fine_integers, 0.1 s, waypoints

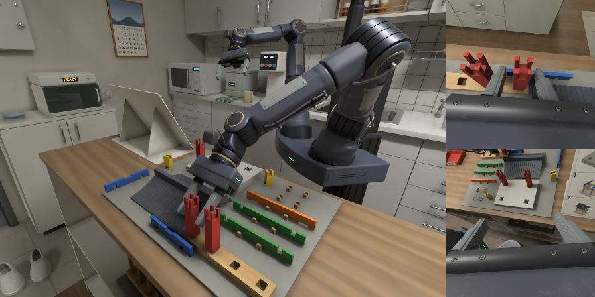R 410 -108 1202, 29 70 -65, 83 -53 -19, 110. L 608 469 965, 58 48 -66, 63 -77 0, 46. Base. Camera 610 846 1269, -16 -91 -38, -99 17 1
41038,-10847,120183,-21952,-10844,-8441,11000,60801,46934,96535,-24755,-8869,-11285,4600,0,0,0

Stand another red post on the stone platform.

41061,-10849,120167,-21948,-10845,-8451,11000,60808,46930,96538,-24643,-8898,-11465,600,12,-14,-4
